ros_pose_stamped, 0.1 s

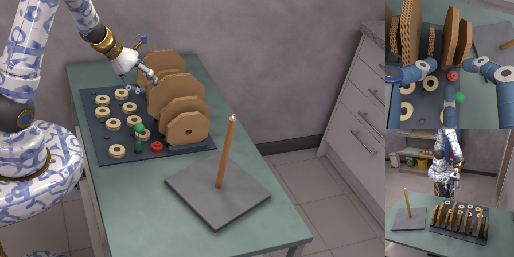R 487 209 250, 67 -19 -72, -39 -91 -13, 39, tips 0 -28 147, 24 14 146, -24 14 146. Base. Camera 43 -947 1091, 37 68 -63, 91 -39 11
pose: {position: {x: 0.4867, y: 0.2092, z: 0.2497}, orientation: {x: 0.903, y: -0.211, z: 0.374, w: 0.017}}
gripper: {position: 0.0389}
thumb: {thumb_x: 0.0000, thumb_y: -0.0277, thumb_z: 0.1469}
index: {index_x: 0.0236, index_y: 0.0139, index_z: 0.1462}
middle: {middle_x: -0.0237, middle_y: 0.0136, middle_z: 0.1462}
base: {forward: 0.0000, left: 0.0000, turn_left: 0.000}

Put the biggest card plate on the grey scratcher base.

pose: {position: {x: 0.5036, y: 0.2367, z: 0.2362}, orientation: {x: 0.915, y: -0.133, z: 0.381, w: 0.015}}
gripper: {position: 0.0392}
thumb: {thumb_x: 0.0000, thumb_y: -0.0282, thumb_z: 0.1470}
index: {index_x: 0.0239, index_y: 0.0141, index_z: 0.1463}
middle: {middle_x: -0.0239, middle_y: 0.0138, middle_z: 0.1463}
base: {forward: 0.0000, left: -0.0001, turn_left: 0.000}
